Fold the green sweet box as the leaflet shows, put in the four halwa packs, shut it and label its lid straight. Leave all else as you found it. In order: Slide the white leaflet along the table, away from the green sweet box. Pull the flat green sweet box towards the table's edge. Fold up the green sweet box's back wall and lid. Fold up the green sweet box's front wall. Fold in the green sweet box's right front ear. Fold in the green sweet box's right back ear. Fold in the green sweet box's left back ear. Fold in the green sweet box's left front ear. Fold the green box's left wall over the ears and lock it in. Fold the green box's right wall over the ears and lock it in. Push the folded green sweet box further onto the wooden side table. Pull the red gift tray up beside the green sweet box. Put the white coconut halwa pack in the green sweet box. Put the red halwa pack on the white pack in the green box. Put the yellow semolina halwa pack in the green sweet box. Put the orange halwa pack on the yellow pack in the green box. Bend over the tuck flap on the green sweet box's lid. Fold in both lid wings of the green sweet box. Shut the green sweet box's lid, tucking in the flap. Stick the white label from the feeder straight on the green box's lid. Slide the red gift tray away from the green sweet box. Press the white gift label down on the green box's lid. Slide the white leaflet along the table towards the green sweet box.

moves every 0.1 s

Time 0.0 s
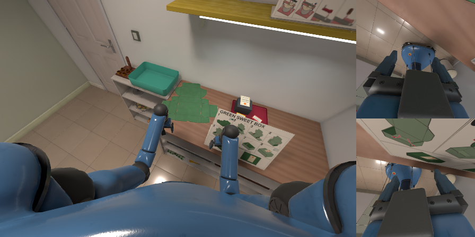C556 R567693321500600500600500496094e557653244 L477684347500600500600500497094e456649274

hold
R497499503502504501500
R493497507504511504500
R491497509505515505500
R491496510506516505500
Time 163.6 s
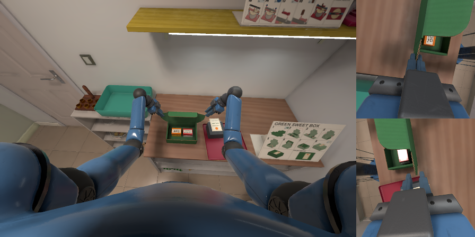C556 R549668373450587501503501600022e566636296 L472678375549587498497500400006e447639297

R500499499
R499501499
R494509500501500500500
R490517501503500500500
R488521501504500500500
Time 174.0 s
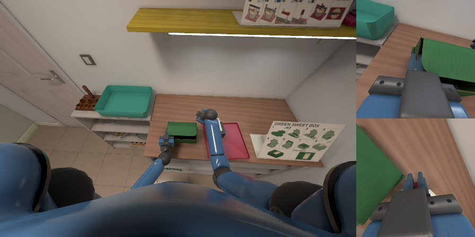C556 R537687380488585551546459579014e554650270 L482690353500530595600498500002e439651233

R468512508492488490500
R465512506492488489500
R465512506492487489500
R465512506492487490500
R466513506493488490500 L500501501500500500500
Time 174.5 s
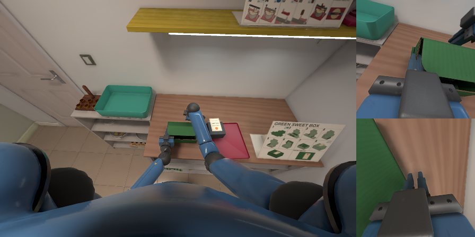C556 R518694384496593535517466592014e545643285 L482690353500530595600498500002e439651233

R469515506494489490500
R473518505495490492500
R484523501498494496500
R495525498502498499500 L500501501
R501517498
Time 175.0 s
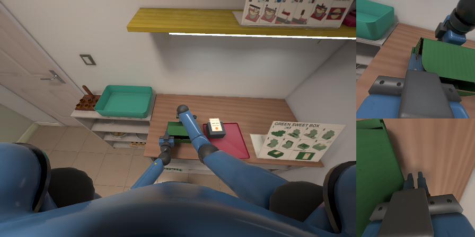C556 R509706384501595532502468595014e537637293 L482690353501529596600498500002e439651233

hold
hold
hold
L500501500499500500512
hold
hold
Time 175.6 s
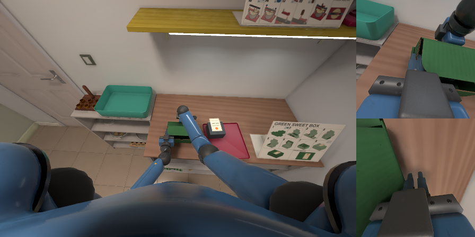C556 R509706384501595532503468595014e537637293 L482690353501529596600498500002e439651233

hold
hold
hold
L500496491
L499491475
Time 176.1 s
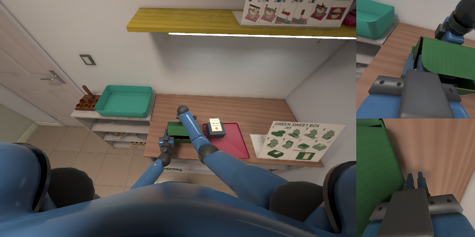C556 R509706384501595532503468595014e537637292 L482690350501530595600498500014e438651232

L499490469
L501493477500501500500
L508495478497504501500
L519494470492509503500
L527490472490512504500
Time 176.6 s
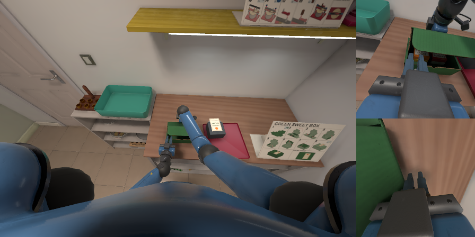C556 R509706384501595532503468595014e537637292 L488686334508538592600501491014e427648226

L531485484490514503500
L534480496490515503500
L535477504490515503500
L535478508491515503500
L534482510493516502500
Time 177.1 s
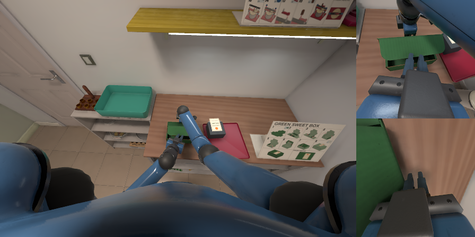C556 R509706384501595532503468595014e537637292 L506675334530554578593502463014e431650231

L525487508495513501500
L511493504498507501500
hold
hold
hold
hold
